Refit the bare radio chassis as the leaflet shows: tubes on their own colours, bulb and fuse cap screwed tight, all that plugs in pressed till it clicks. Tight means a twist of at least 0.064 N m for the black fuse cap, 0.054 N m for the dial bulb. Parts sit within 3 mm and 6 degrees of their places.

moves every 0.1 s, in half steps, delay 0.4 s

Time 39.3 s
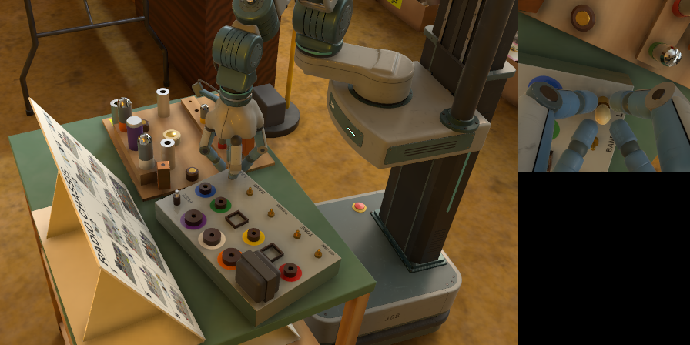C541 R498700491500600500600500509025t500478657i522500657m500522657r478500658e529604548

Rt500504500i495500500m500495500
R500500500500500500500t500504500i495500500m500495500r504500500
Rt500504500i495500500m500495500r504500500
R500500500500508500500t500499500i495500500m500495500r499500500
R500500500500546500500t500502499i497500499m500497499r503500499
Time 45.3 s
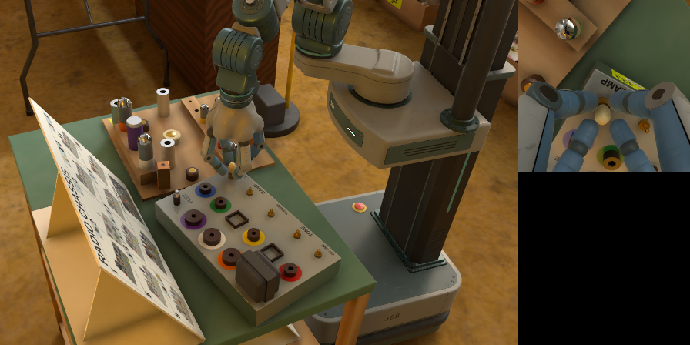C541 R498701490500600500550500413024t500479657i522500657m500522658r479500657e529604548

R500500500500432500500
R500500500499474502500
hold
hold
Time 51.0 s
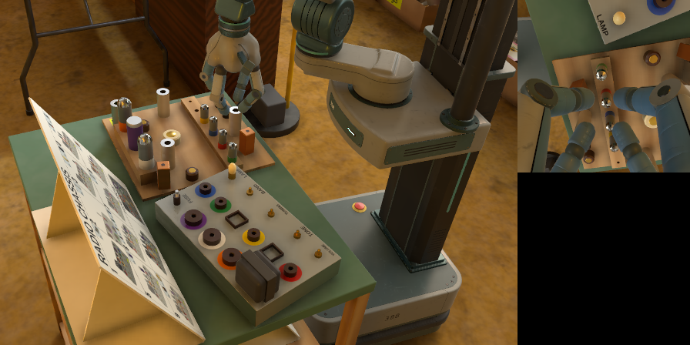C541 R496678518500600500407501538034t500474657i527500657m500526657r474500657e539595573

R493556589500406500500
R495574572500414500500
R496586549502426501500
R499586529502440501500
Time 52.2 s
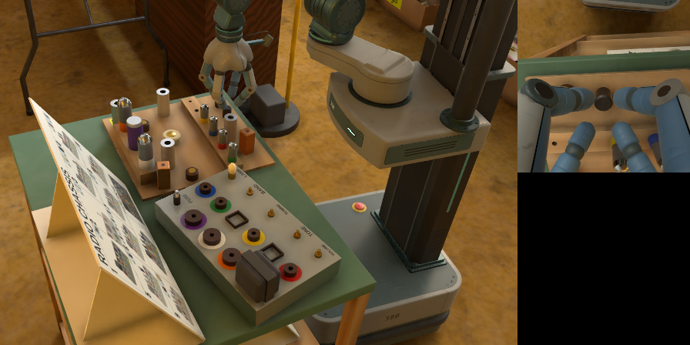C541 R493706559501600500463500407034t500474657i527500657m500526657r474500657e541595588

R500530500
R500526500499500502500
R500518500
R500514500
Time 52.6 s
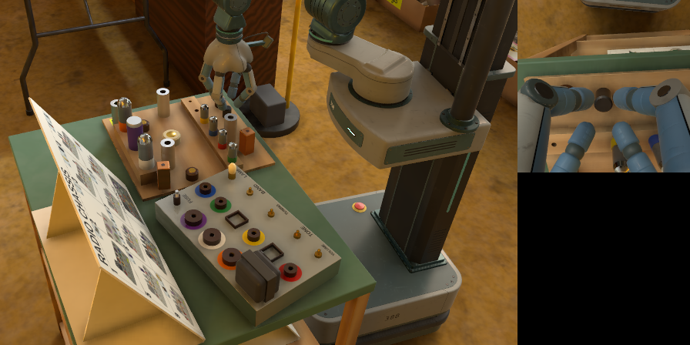C541 R493707559501600500463500407034t500474657i527500657m500526657r474500657e541596587

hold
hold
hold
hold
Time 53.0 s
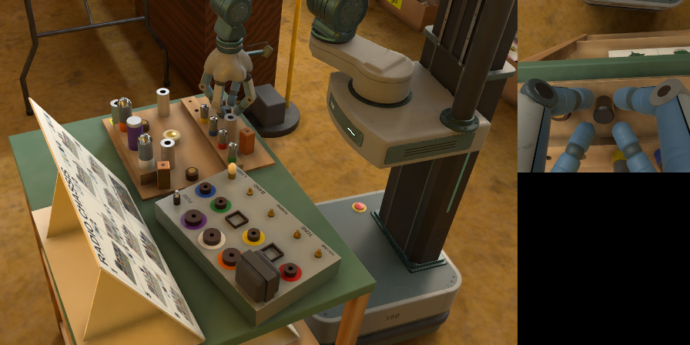C541 R493712559500600500463500407034t500474657i527500657m500526657r474500657e538597586

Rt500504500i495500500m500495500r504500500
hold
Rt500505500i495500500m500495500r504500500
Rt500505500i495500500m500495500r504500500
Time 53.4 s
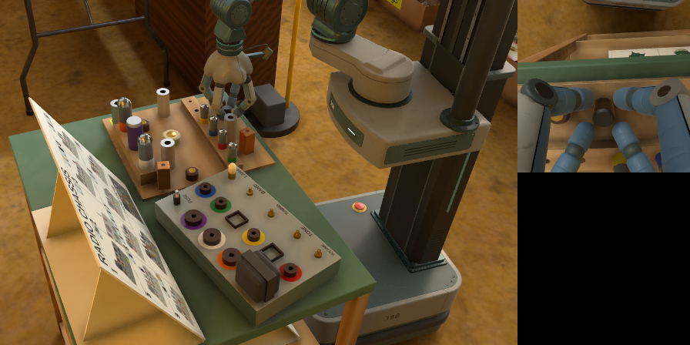C541 R493713559500600500463500407034t500474657i527500657m500526657r474500657e537597585

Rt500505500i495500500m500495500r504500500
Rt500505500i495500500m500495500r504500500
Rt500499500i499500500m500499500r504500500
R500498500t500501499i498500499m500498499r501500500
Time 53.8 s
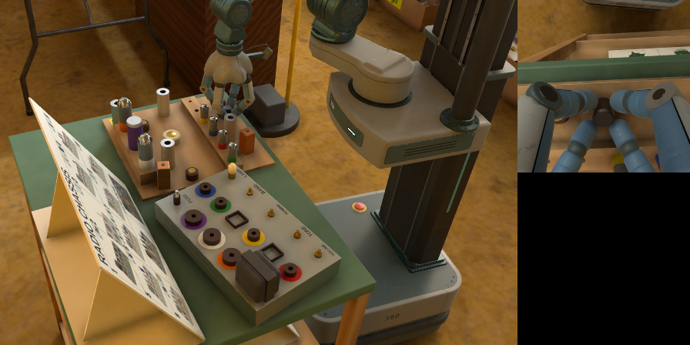C541 R493713559500600500463500407024t500479657i522500657m500521657r478500657e537597585

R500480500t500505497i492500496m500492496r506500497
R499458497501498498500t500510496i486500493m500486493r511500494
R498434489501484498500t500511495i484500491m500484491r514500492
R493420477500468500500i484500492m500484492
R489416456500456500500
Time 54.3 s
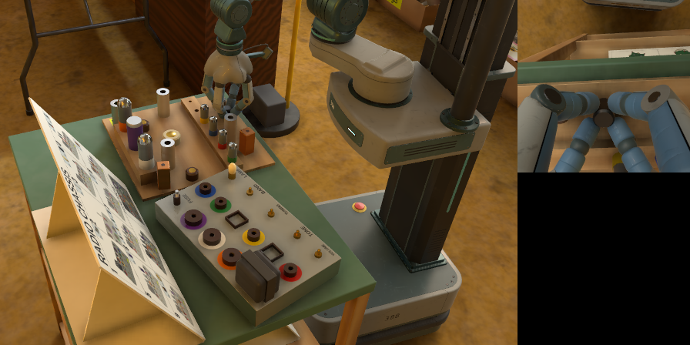C541 R493713559500600500463500407019t500481658i519500658m500519658r481500658e537597585

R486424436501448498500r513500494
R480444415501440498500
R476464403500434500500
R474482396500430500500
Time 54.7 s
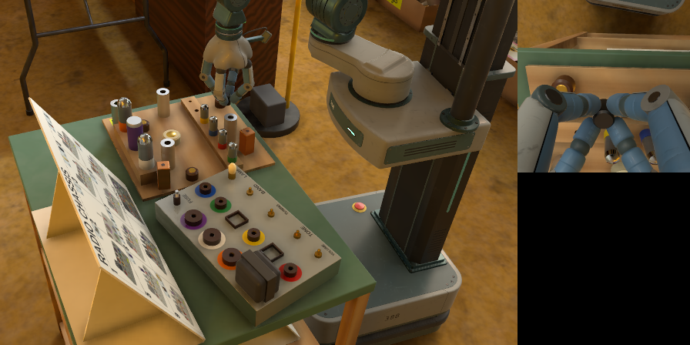C541 R492701556500600500474500403016t500483657i517500657m500517657r482500656e543595589

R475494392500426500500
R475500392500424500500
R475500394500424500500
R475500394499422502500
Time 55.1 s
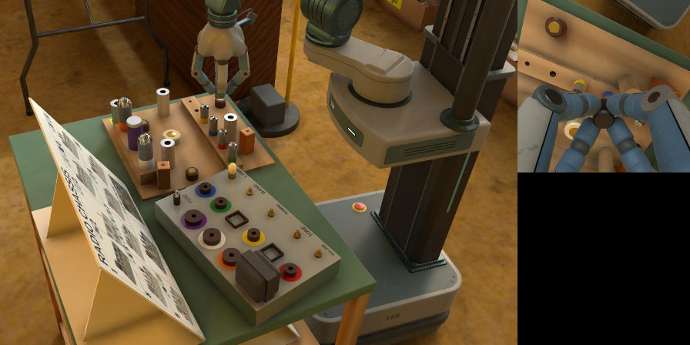C541 R489688540500600500516500401016t500483657i517500657m500517657r482500657e540595582

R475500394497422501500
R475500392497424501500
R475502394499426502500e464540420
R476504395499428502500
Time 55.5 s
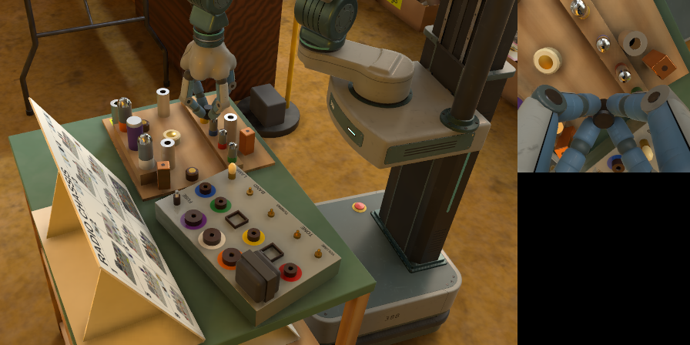C541 R483687518501600501565500424016t500483657i517500657m500517657r482500657e530599567

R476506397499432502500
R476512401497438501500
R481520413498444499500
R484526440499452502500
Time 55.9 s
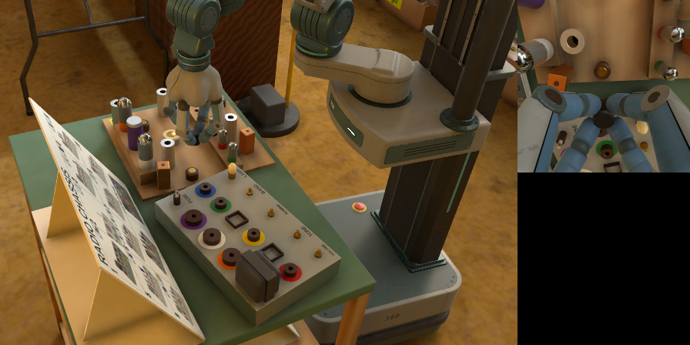C541 R478687495500600500596500471016t500483657i517500657m500517657r482500657e522605549

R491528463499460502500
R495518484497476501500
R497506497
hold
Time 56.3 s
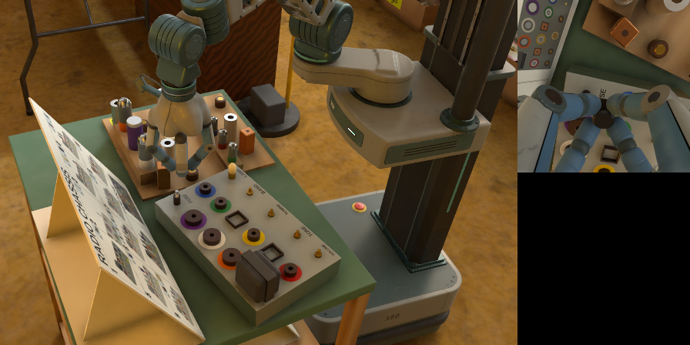C541 R473690475501600500599499517016t500483657i517500657m500517657r482500657e515615532

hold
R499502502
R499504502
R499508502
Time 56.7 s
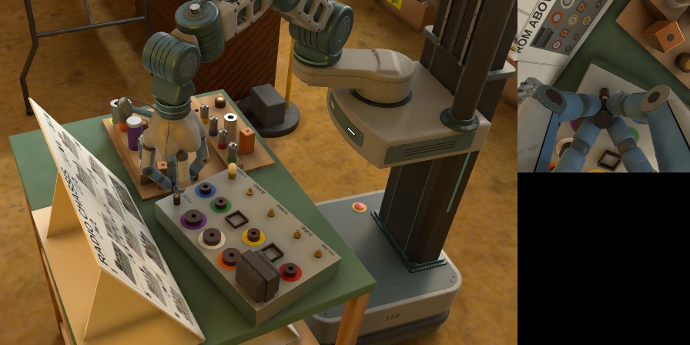C541 R472694469500600500593500536016t500483657i517500657m500517657r482500657e514618527

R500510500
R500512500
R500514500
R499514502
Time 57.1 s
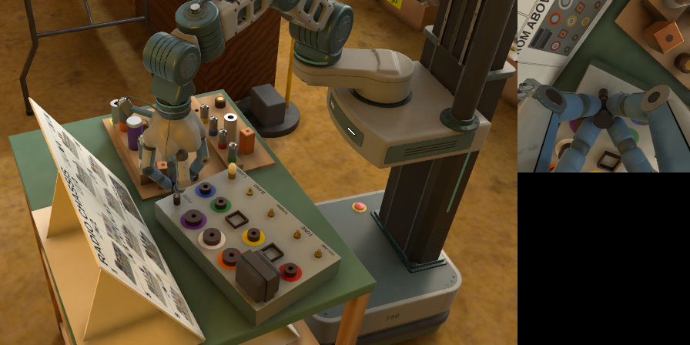C541 R472694470500600500593500535016t500483657i517500657m500517657r482500657e514618528

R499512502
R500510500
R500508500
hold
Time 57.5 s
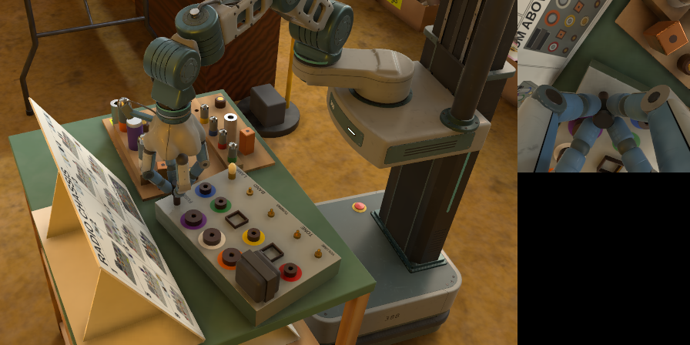C541 R472697470500600500594500535016t500483657i517500657m500517657r482500657e514619527

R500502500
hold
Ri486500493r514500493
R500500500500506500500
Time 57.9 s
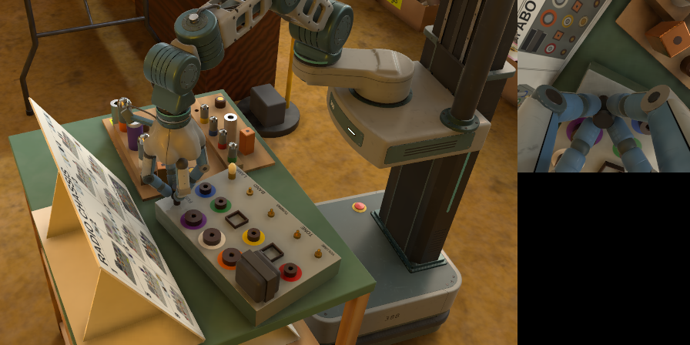C541 R472699470500600500594500535016t500483657i517500657m500517657r482500657e513619527

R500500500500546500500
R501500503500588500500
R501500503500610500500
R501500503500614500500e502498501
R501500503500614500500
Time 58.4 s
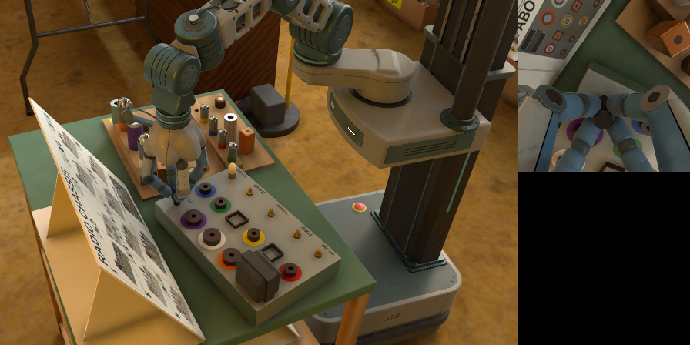C541 R472699470500600500594500534016t500483657i517500657m500517657r482500657e513619527

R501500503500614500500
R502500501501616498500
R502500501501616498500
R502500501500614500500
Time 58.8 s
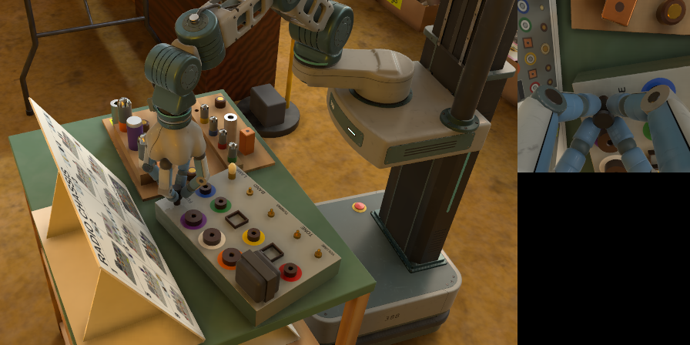C541 R472699470500600499593500463016t500483657i517500657m500517657r482500657e514618527

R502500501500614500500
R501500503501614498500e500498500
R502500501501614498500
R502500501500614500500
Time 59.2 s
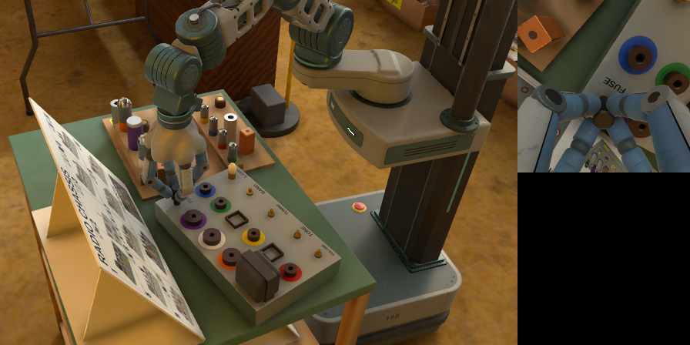C541 R472699470500600500544500410016t500483657i517500657m500517657r482500657e514617526

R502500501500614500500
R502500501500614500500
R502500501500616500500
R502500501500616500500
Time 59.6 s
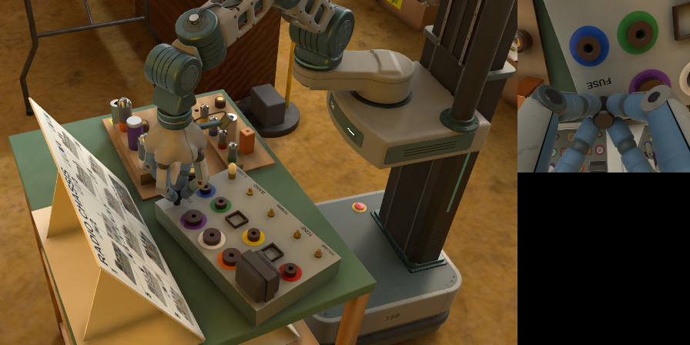C541 R472699470500600500454500411016t500483657i517500657m500518657r482500657e514616525

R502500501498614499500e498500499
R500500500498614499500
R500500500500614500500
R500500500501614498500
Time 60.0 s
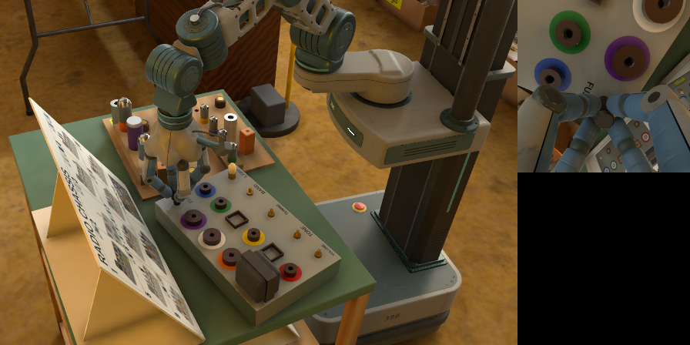C541 R472699470499600500403499475016t500483657i517500657m500518657r482500657e515614524

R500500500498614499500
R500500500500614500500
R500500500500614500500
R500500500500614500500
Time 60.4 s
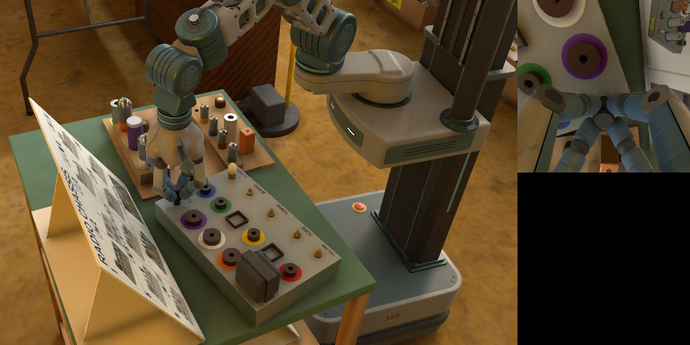C541 R472699470500600500417500556016t500483657i517500657m500518657r482500657e516613523

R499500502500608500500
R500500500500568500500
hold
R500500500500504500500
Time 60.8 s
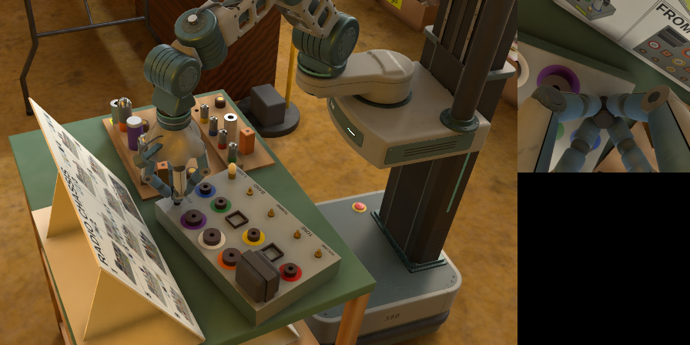C541 R472699470500600500485500599016t500483657i517500657m500518657r482500657e516612522

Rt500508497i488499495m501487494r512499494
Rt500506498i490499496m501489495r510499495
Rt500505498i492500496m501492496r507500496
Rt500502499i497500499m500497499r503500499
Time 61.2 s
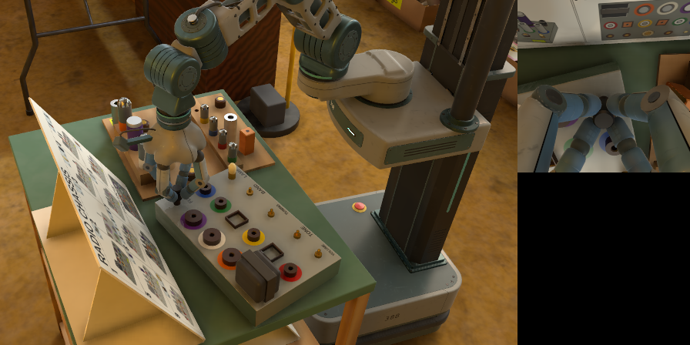C541 R472699470500600500535500593016t500483657i517500657m500517657r482500657e517611521

Rt500499500i501500500m500501500r499500500
Rt500497500i503500500m500503500r497500500
R500502500500492500500t500495499i505500499m500505499r495500499
R500502500500454500500t500494499i506500499m500506499r494500500e495506509
R501500503500412500500t500496500i504500500m500504500r497500501
R499498502500390500500
R500498500500386500500
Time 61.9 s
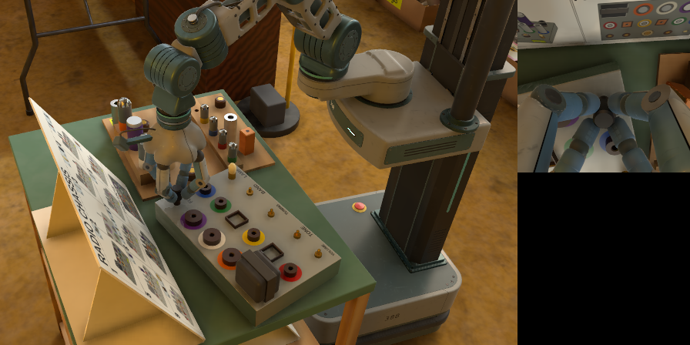C541 R472699470500600500536500593020t500481658i520500658m500520658r480500657e517611521

R501500498500386500500
R499500502500386500500
R500500500500386500500r499500500
R500500500500386500500
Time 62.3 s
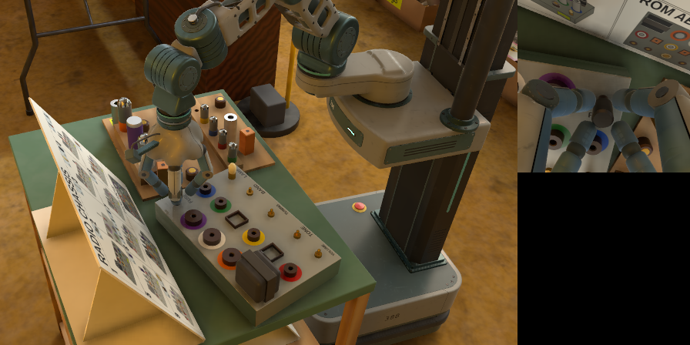C541 R472699470500600500484500599030t500475657i525500657m500525657r475500657e516612522

R500500500500386500500
R500500500500386500500e495510509
R500500500500386500500
R499500502500386500500
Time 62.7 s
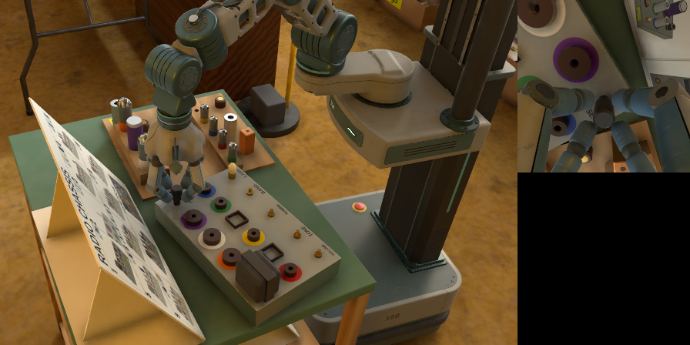C541 R472699470500600500416500554031t500475657i525500657m500525657r475500658e516613523

R500498500500386500500
R500498500500386500500
R500500500500386500500
R500502500502386501500
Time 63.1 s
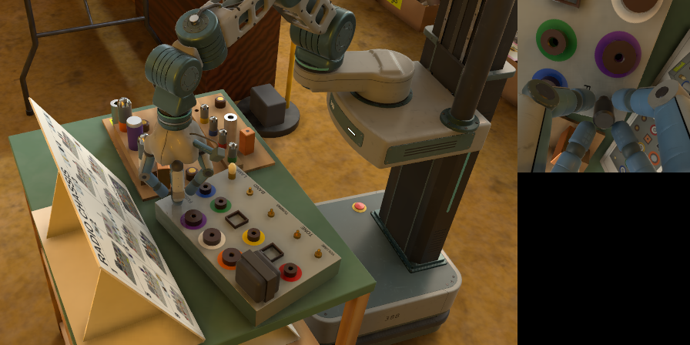C541 R472699470500600500404500474031t500475657i525500657m500525657r475500658e515615525

R500500500502386501500e499512504
R500500500500386500500
R502500501500386500500
R502500501500386500500
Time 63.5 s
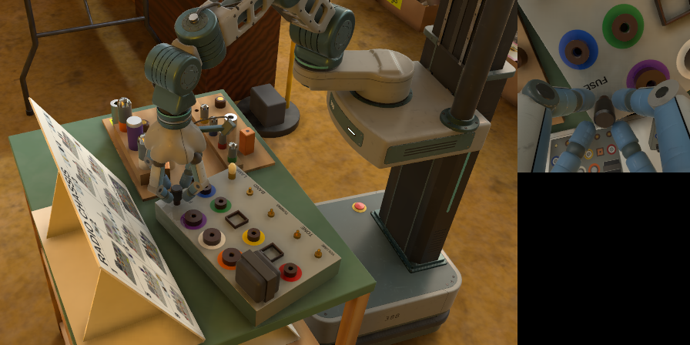C541 R472699470500600499455499411031t500475657i525500657m500525657r475500658e514615526

R500500500500386500500
R498500499500386500500
R501500498500384500500
R502500501499392502500
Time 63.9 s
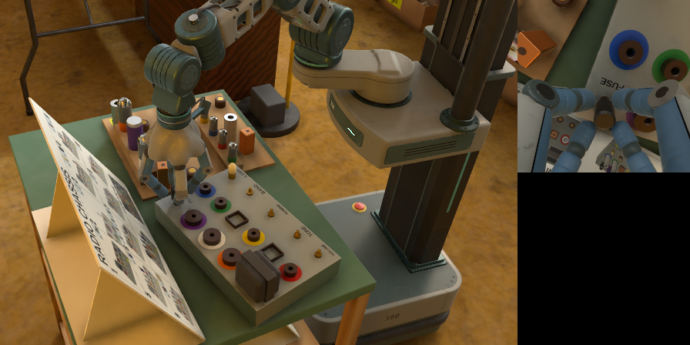C541 R472699470500600500536500407031t500475657i525500657m500525657r475500658e514617526

R499500502499432502500
hold
hold
hold
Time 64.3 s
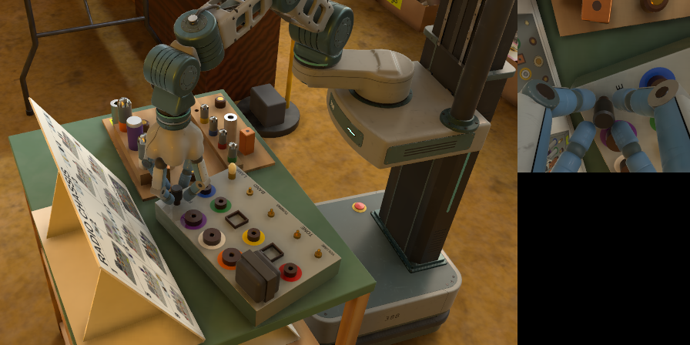C541 R472699470501600500594499465031t500475657i525500657m500525657r475500658e513618526

Rt500504500i495500500m500495500r505500500
hold
Rt500504500i495500500m500495500r505500500
Rt500504500i495500500m500495500r505500500
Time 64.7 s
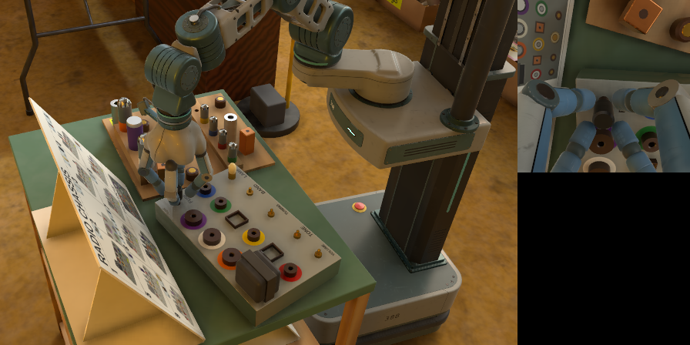C541 R472699470500600500600500494031t500475657i525500657m500525657r475500658e514618527

Rt500504500i495500500m500495500r505500500
R500498500500508500500t500505500i495500500m500499500r501500500
R501500498500546500500t500502499i496500498m500496498r505500498e499506497
R501500498501588498500t500505497i490500495m500490495r511500495
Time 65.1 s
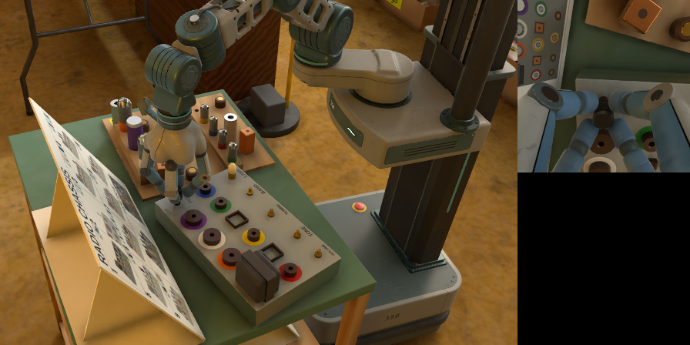C541 R472699470500600500600500494021t500480657i520500657m500520657r479500658e514618527

R501500498501608498500t500509494i485500491m500484491r516500491
R501500498500614500500r516500491
R500498500500614500500i485500492r515500492
R500498500500614500500t500508496m500486493
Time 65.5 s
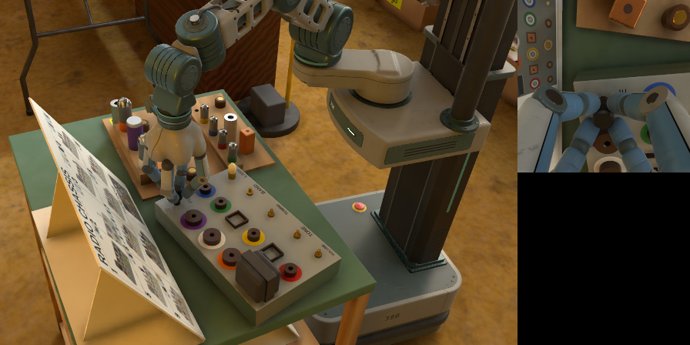C541 R472699470500600500596500472018t500482658i518500658m500519658r481500658e514619527

R500498500500614500500
R500498500500614500500e500498500
R500498500500614500500
R500498500500614500500
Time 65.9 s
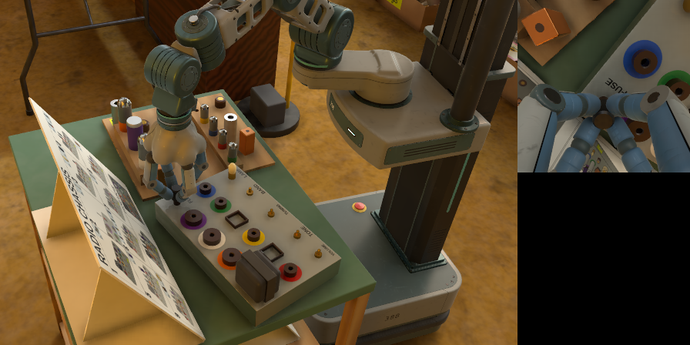C541 R472700470500600500544500410016t500482656i517500657m500517657r482500657e514617526

R500498500500616500500
R500498500500616500500
R500498500500614500500
R500498500500614500500
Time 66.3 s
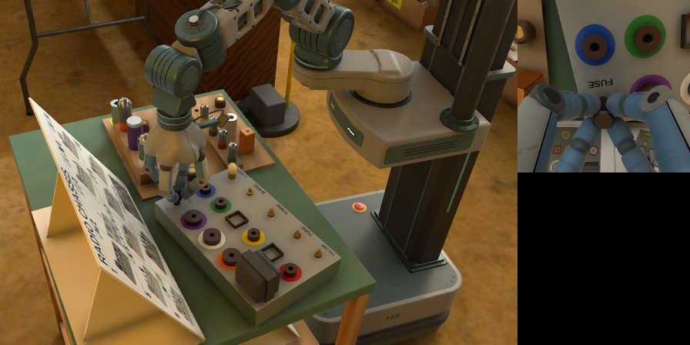C541 R472700470500600500463500407016t500482656i517500657m500517657r482500657e514616525

R500498500500614500500
R500498500500614500500e501498498
R502498501500614500500
R502498501500614500500
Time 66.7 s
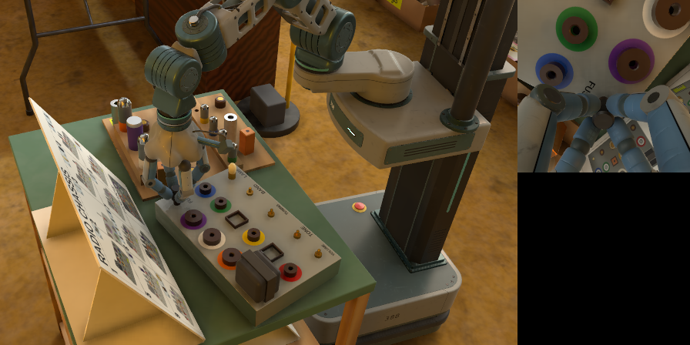C541 R472700470500600500406500465016t500482656i517500657m500517657r482500657e515615524

R502498501500614500500
R502498501500614500500
R502498501500614500500
R502498501500614500500
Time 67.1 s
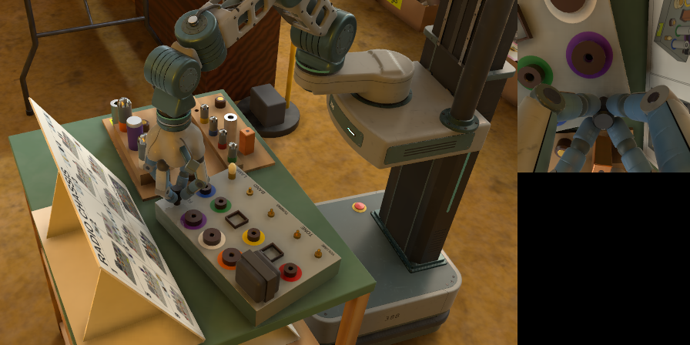C541 R472700470500600500412500547016t500482656i517500657m500517657r482500657e515614523

R502498501499614502500e503496499
R502498501499606502500
R502498501500568500500
hold
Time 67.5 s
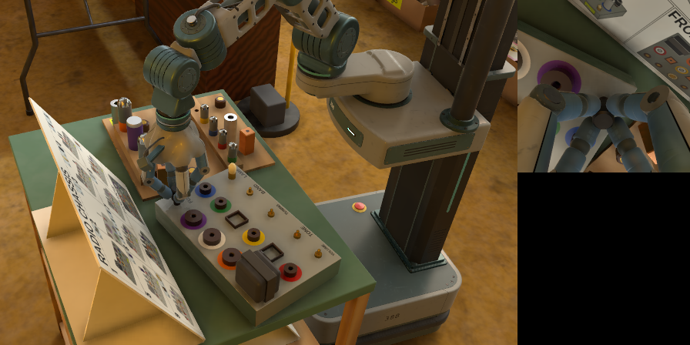C541 R472700470501600500475500597016t500482656i517500657m500517657r482500657e516612522

R500498500500504500500
hold
hold
Rt500506498i488500494m500489495r511500495
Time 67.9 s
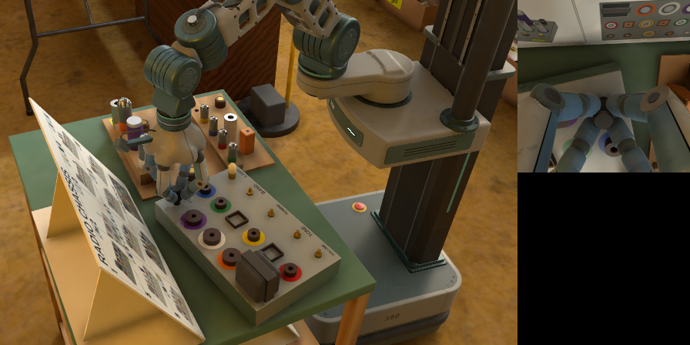C541 R472700470500600500536500593016t500482656i517500657m500517657r482500657e517611521

R503498499500500500500t500502499i496500498m500496498r504500498
Rt500499500i501500500m500501500r499500500
R500498500500492500500t500497500i503500500m500503500r497500500
R500498500500452500500t500495500i504500500m500505500r495500500
R500500500500412500500
R502500501500390500500t500498500i504500500r496500500
R502500501500386500500t500499500m500502500
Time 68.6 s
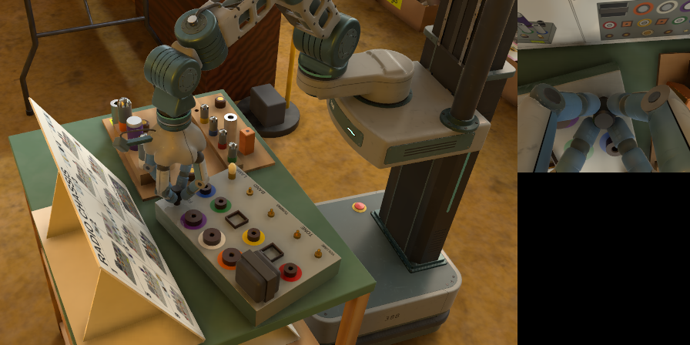C541 R472700470500600500536500593018t500481657i519500658m500519657r481500658e517611521

R499498502500386500500
R500498500500386500500t500499501
R500500500501386498500m500501500
R500500500501386498500e493512508
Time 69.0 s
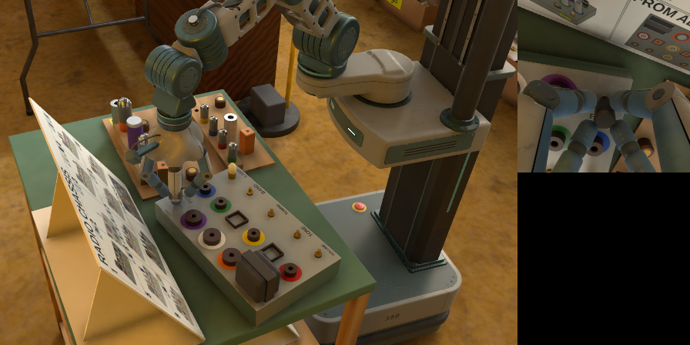C541 R472700469500600500483500599028t500477657i523500658m500523657r476500658e516612522

R500500500500386500500
R499500502500386500500
R500500500500386500500
R500500500500386500500
